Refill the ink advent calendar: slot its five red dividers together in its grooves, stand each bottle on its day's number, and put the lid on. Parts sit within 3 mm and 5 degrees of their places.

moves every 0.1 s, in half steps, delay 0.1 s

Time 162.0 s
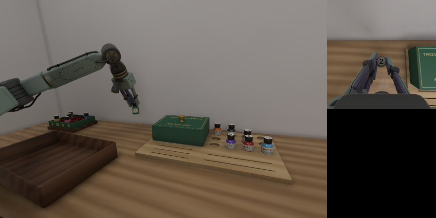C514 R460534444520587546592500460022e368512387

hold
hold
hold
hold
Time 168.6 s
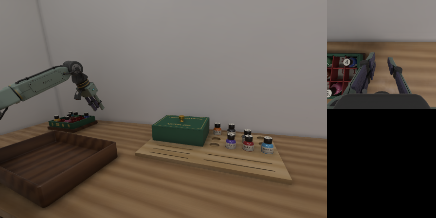C514 R410544472519587545592500461032e349522376

R610500457
R606500457
R610500455498500500500e545492528
R610500455e549488528
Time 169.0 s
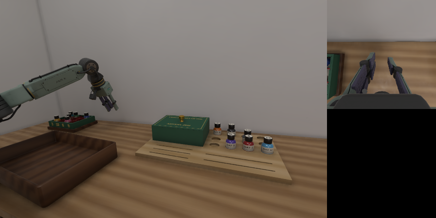C514 R432544463519588544592500461032e356521381

R610500455e553486528
R610502455498502500500e559492529
R610500457e567486529
R610500455e571488527
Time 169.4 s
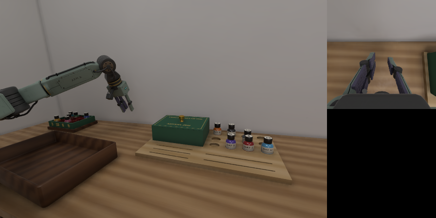C514 R455544454519588543592500460032e368518387

R608498455498500500500e571486523
R608498457e577486522
R608500457e583490520
R608500455e587486516
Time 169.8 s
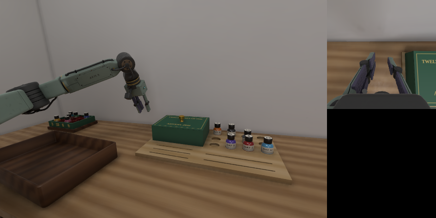C514 R478544445518589543592500460032e384516392

R610500453e592486512
R608500457500500500500e592488506
R610500457498502500500e594486500
R608502455
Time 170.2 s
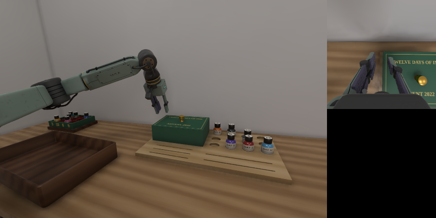C514 R500544435518589542592500460032e404513393

R610498453
R610498453500500500500
R610500455e603488477
R608502457e601486471
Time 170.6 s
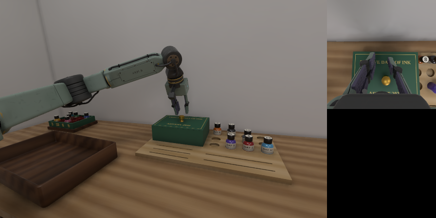C514 R523544426518590541592500460032e426511390

R608500457e604488463
R610500455500502500500e606494453
R608500457e609490443
R610498455
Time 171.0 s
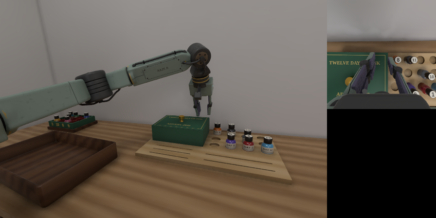C514 R546544417517590540591501459032e448509380

R608500457500500498500
R590504464
R563508475
R537508486
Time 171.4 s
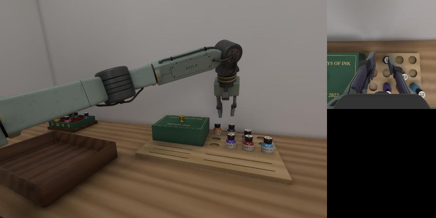C514 R564545409517590540591500460032e467508364

R518508495
hold
R502502502
hold
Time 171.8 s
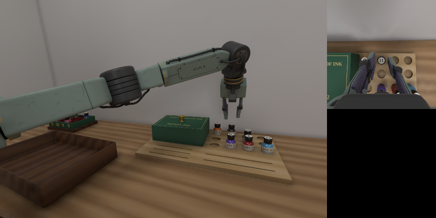C514 R566546408518590540591500459032e470508361

hold
R500522500
R500544500
R500554500
R500546500
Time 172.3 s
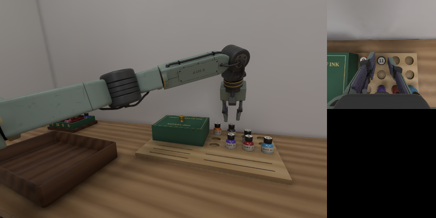C514 R566551408518590540591500459032e469512363

R500530500e498508506
R500516500
hold
R500502500
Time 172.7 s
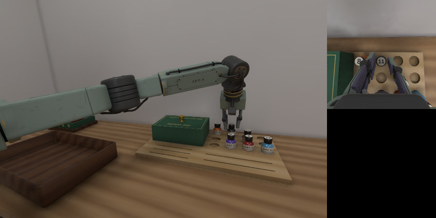C514 R566557408518590540591500459032e468514364

hold
R500500500500500500480
hold
R500500500
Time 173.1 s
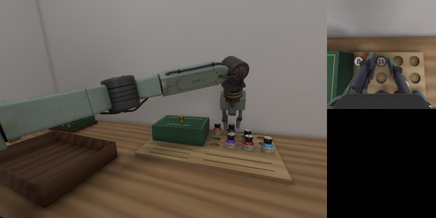C514 R566557408518590540591500459030e468514364

hold
hold
hold
hold
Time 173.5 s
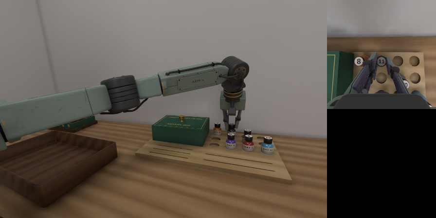C514 R566557408518590540591500459022e468514364

hold
R500478500
R498452500
R492420504
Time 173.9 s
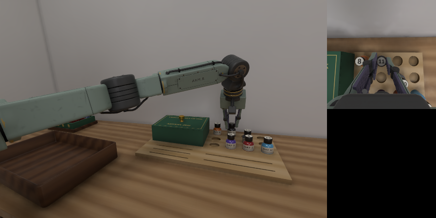C514 R566553408518590540591500459022e468512363

R480406507
R451412520
R422438532e425470565
R402470541
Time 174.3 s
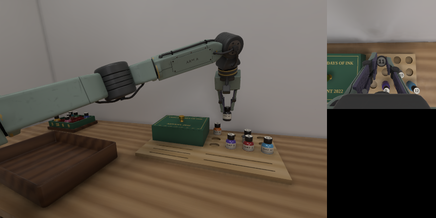C514 R557536412518589541591500459022e460504370

R394490545
R390502545
R390502547e393506557
R390502545e396502545
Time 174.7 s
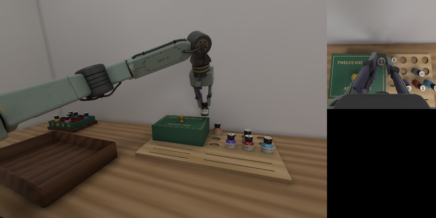C514 R535534421519589541591500459022e438505384

R388502545e396504537
R388504545
R392502545
R388502547498498502500
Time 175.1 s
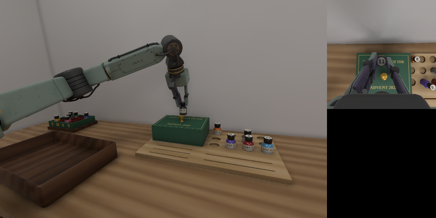C514 R513534430518590541591500459022e417507391

R390500545e405508512
R390502545e406506506
R390500545e404508500
R392502543e414514496
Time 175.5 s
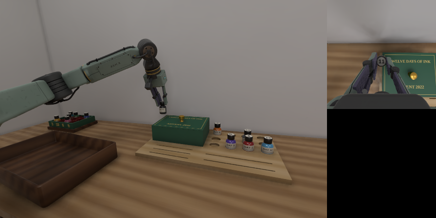C514 R490534440518590540592500460022e397509393

R390500545e416514492
R392500545e420514488
R392500545e423510484
R390500545e425508480
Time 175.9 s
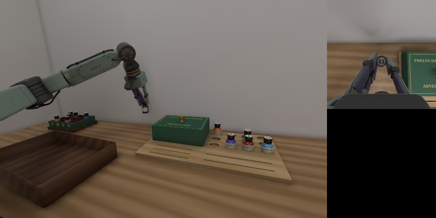C514 R467534449518590540592500460022e380512390

R390500545e429512479
R390500545e435510477
R392500545e439510475
R392500543e447510477
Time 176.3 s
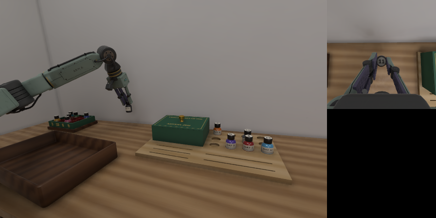C514 R445535458518590540592500460022e366515386

R392498545e453506478
R392500543e457508478
R392502543e463506480
R390500545e467504480
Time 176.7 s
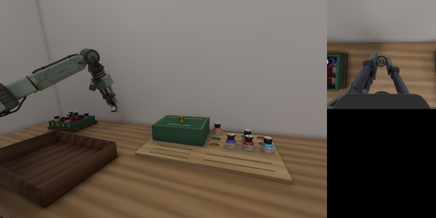C514 R422535468518590540592500460022e357516381

R390500545e473500483
R390498545502498500500e477500485
R392498543e482492491
R392500543e490492496
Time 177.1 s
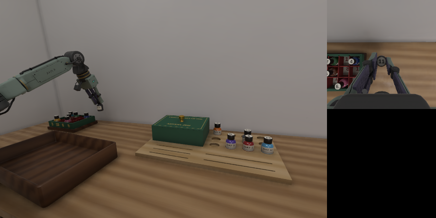C514 R400534477518590540592499460022e352516378

R390502545e496490498
R392504543e504488504
R396502541e512484509
R414504534e516484511
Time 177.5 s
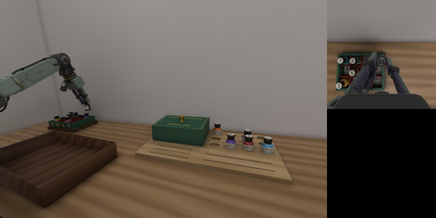C514 R377535486518590540592499460022e353514379

R437506527
R463506518
R484504509500498502500
R496502504
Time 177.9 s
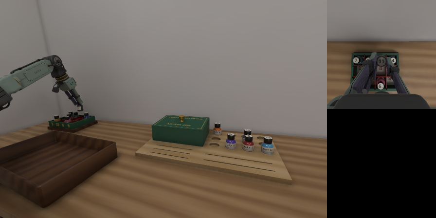C514 R367536490517590540592500461022e355512380

hold
hold
R500524500
R500548500
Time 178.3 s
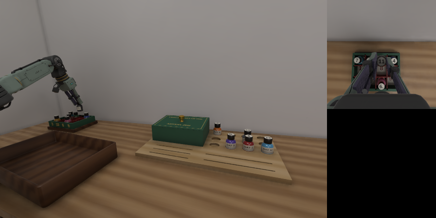C514 R367538490517590540592500461022e355512380

R500570500
R500568500
R500556498
R500534500
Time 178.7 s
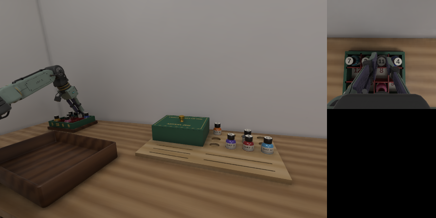C514 R367551490517590540592500461022e352521379

R498516500
R500508500500502500510e496500496
Re496496496
R500502500500500500500
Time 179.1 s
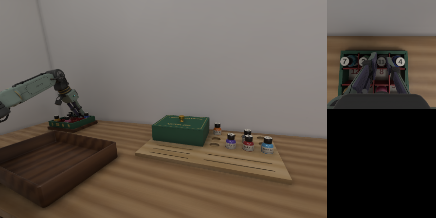C514 R367554490517590540592500460030e352522378

hold
hold
hold
R500472500
R508446496
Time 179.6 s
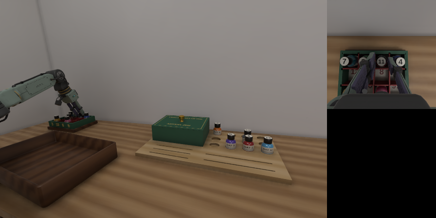C514 R367554490517590540592500461032e352521378

R545446482
R584468466e484500489
R604488459e483508487
R608496457
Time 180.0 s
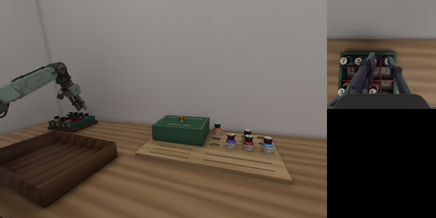C514 R378544485517590540592500461032e350520377

R612500455
R612502455
R612502455496502500500e516502511
R608502457e519494515
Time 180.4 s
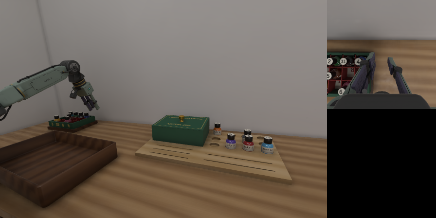C514 R401544476517590541592501461032e351522378

R612500455
R610502455498500500500
R608500457
R612500455498500500500e543494526
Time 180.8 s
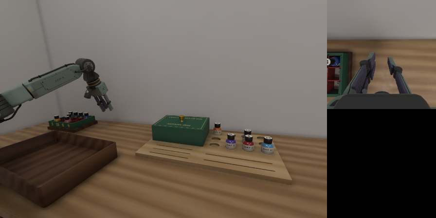C514 R424544467516591539592501461032e358522382

R608500457e547490524
R610500457498502500500e551484524
R610502455
R608498457498500500500
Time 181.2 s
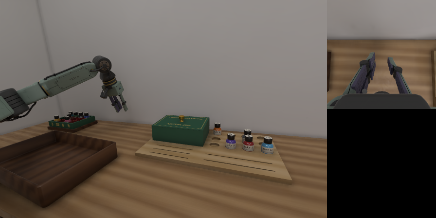C514 R447544458516591538592500460032e368519387

R608500457498500500500
R612500455e573484521
R608500455
R608498455498502500500
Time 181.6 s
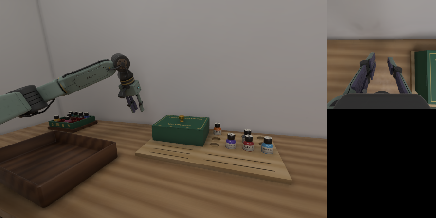C514 R469544449516591538592500460032e383517391

R610498455
R608500457498500500500e588486508
R610500455e594484504
R608500457e592486498
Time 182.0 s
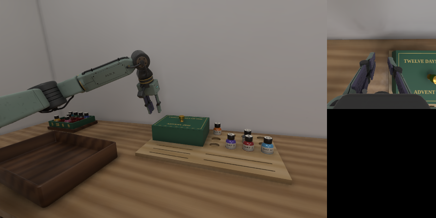C514 R492544439516592536592500460032e402515393

R610502455e594486492
R610500455500500500500
R610498455
R610500455498502500500
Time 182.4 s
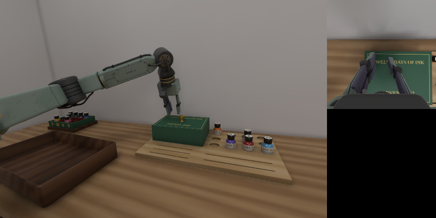C514 R515544430515592536592500460032e423512390

R608500457e602488467
R610500457e602484459
R608500455
R606502457500500500500
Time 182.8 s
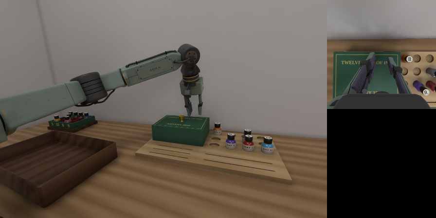C514 R537544421515593534591500460032e445510382

R588506466
R567506473
R537508486
R516508495
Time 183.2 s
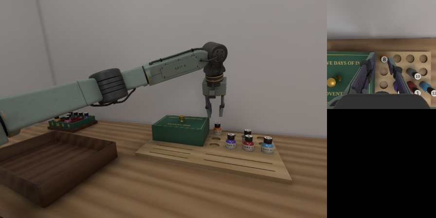C514 R554545414514593534592500460032e460509371

R506506500
hold
R500500500
hold
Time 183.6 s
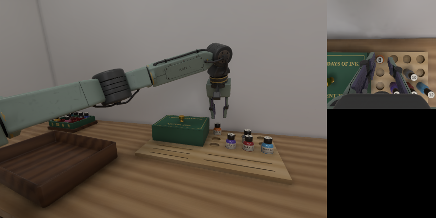C514 R555546414515593534591500460032e460510371

R498504502
R496522502
R492542504
R492550504e481520517
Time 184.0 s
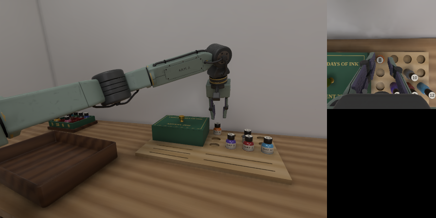C514 R554549414515593534591500460032e459512373

R496544504
R500528500
R502518498
hold
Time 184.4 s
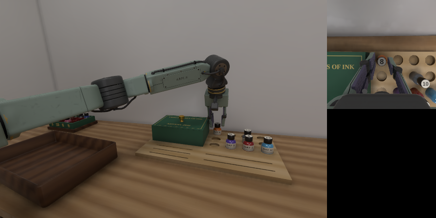C514 R554557414515593534591500460032e457515374

hold
R500498500500500500480
hold
R500500500
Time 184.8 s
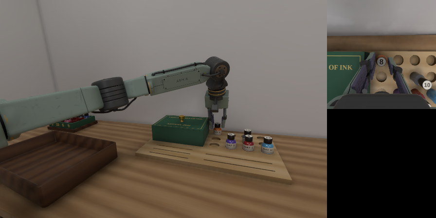C514 R554557414515593534592500460031e457515374

hold
hold
hold
hold
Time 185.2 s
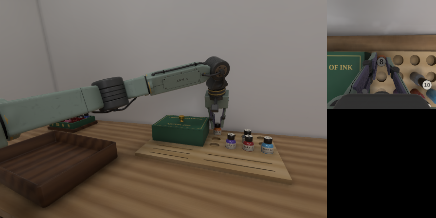C514 R554557414515593534591500460022e457515374

hold
R500480500
R498454500
R496420500
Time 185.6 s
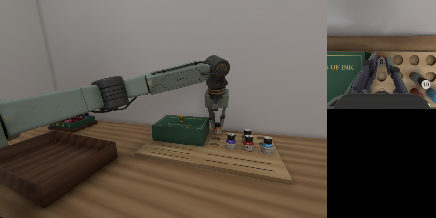C514 R554553414515593534591500460022e458513374

R490404502
R474396509
R453404518e465450512
R425436527e432468539
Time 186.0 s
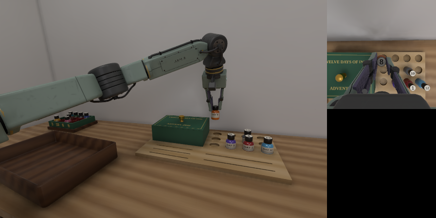C514 R548533416515593534591500460022e455503374

R406470532e407490554
R396492537
R388498539
R388500537
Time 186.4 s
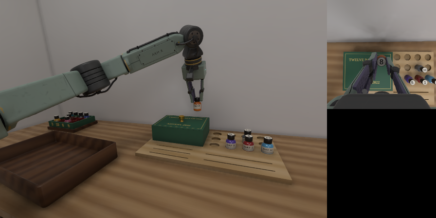C514 R528529423515592535591500460022e435503385

R390502537e396512535
R390502539e401510527
R392502537e403510519
R388504539e399512513
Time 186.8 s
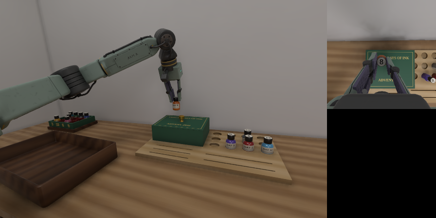C514 R505529431515593535591500460022e414506391

R390500539
R390500537
R392500535
R390502537e412512494
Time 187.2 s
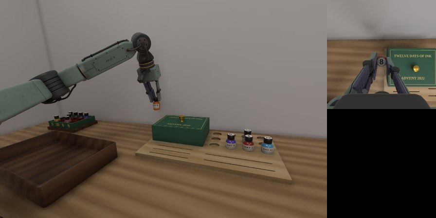C514 R482529439515593534591500460022e394509392

R392500539e414506488
R390500539500498500500
R392500537
R392500537
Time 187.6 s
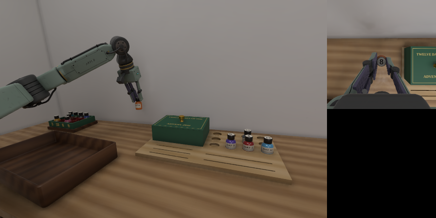C514 R460529446515593534592500460022e377512390

R390500537e429510477
R392500537e435502475
R388500537
R392500535
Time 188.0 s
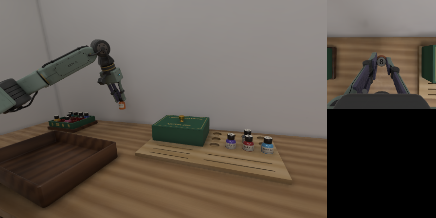C514 R438529454516593534592499460022e364514385

R390500537
R390500537e455500476
R392500537500498502500
R392498537
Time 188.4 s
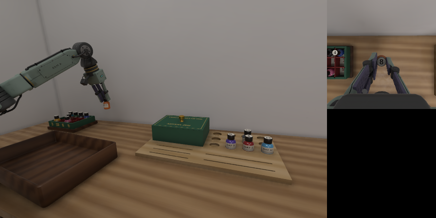C514 R415529462515593534592500460022e354515380

R390500537
R392500537e473496481
R392500537e477494481
R390502537e483494485
